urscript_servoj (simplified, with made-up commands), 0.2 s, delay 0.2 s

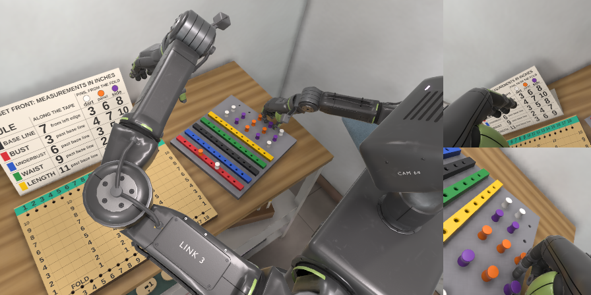R joints 7 61 -24 99 41 -46 29, 462 -400 33, 0 0 -100, 100 -2 0, 14, tips 15 27 125, 15 67 125, 6 43 74, -10 40 66, -21 39 60. L joints 106 14 -79 81 -111 93 -115, 555 3 430, 0 0 -100, -100 0 0, 96, tips 15 12 123, 21 -106 124, 4 -106 125, -13 -107 122, -28 -104 102. Torso joints 468. Base. Camera 98 374 988, 35 -48 -81, -74 -67 7
right: servoj([0.1210, 1.0597, -0.4194, 1.7274, 0.7118, -0.8114, 0.5029])
right: rq_move(219)
right: set_thumb([0.015, 0.027, 0.125])
right: set_index([0.015, 0.067, 0.125])
right: set_middle([0.006, 0.043, 0.074])
right: set_ring([-0.010, 0.040, 0.066])
right: set_little([-0.021, 0.039, 0.060])
left: servoj([1.8518, 0.2448, -1.3737, 1.4218, -1.9365, 1.6166, -2.0084])
left: rq_move(0)
left: set_thumb([0.015, 0.012, 0.123])
left: set_index([0.021, -0.106, 0.124])
left: set_middle([0.004, -0.106, 0.125])
left: set_ring([-0.013, -0.107, 0.122])
left: set_little([-0.028, -0.104, 0.102])
set_torso([0.468])
set_base([0.000, 0.000, 0.0000])

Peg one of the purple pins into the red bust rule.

right: servoj([0.1172, 1.0629, -0.4174, 1.7313, 0.7121, -0.8107, 0.5054])
right: rq_move(242)
right: set_thumb([0.015, 0.034, 0.125])
right: set_index([0.015, 0.060, 0.126])
right: set_ring([-0.010, 0.041, 0.066])
right: set_little([-0.021, 0.039, 0.059])
set_base([0.000, 0.000, -0.0001])
